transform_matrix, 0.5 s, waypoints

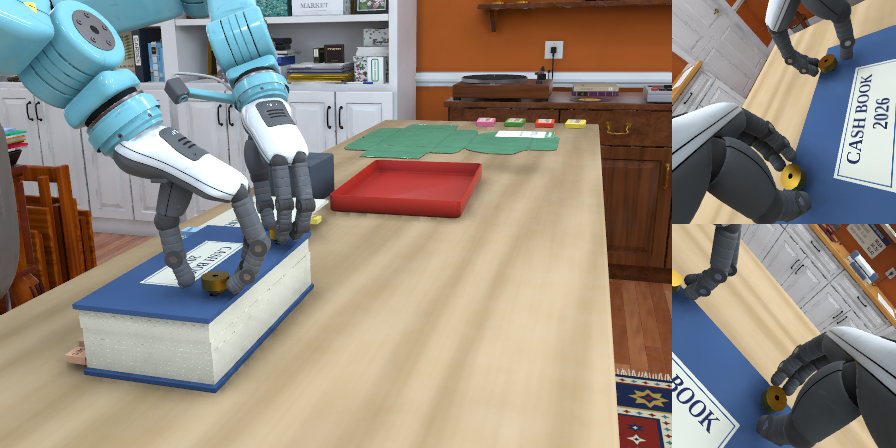R 566 -80 91, 0 0 -100, 99 16 0, 33, tips 15 23 124, 24 70 126, 6 71 125. L 564 83 93, 0 0 -100, -76 65 0, 33, tips 15 -23 124, 24 -71 126, 7 -71 125. Base. Camera 865 -625 309, -30 91 -27, 95 31 -2
right matrix: -0.158 0.988 0.001 0.566 0.987 0.158 -0.005 -0.080 -0.005 0.000 -1.000 0.091; gripper: 0.033; thumb: 0.015 0.023 0.124; index: 0.024 0.070 0.126; middle: 0.006 0.071 0.125
left matrix: -0.649 -0.761 -0.004 0.564 -0.761 0.649 -0.003 0.083 0.005 0.001 -1.000 0.093; gripper: 0.033; thumb: 0.015 -0.023 0.124; index: 0.024 -0.071 0.126; middle: 0.007 -0.071 0.125
base: 0.000 0.000 0.000

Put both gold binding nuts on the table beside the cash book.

right matrix: 0.507 0.862 0.001 0.566 0.862 -0.507 0.000 -0.079 0.000 0.001 -1.000 0.091
left matrix: -0.985 -0.174 -0.002 0.566 -0.174 0.985 -0.001 0.084 0.002 -0.001 -1.000 0.092; index: 0.023 -0.071 0.126
